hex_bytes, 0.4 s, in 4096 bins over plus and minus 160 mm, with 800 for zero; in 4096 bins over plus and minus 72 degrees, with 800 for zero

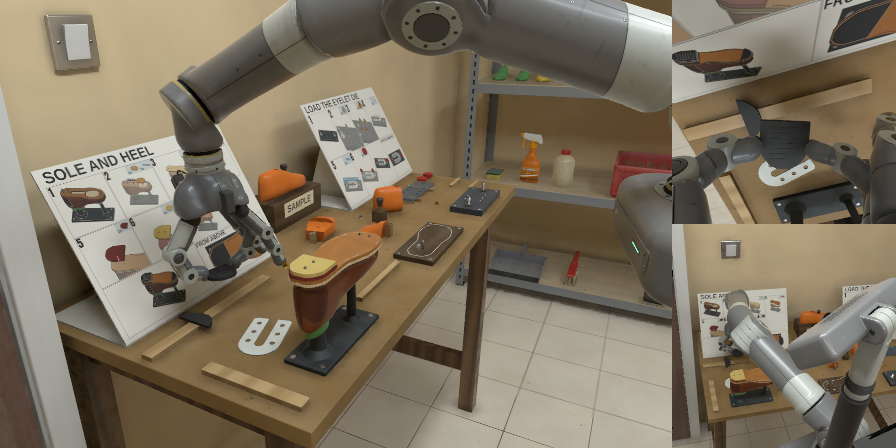R -201 388 799, 3 100 2, 74 -3 67, 43, tips 0 -34 158, 30 106 172, 0 32 161, -30 100 174. Base. Camera 471, -1 36 93, 100 2 0

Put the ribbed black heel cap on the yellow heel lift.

53D8434507CC849B18D0D800800800800800800800800800800800800800800800
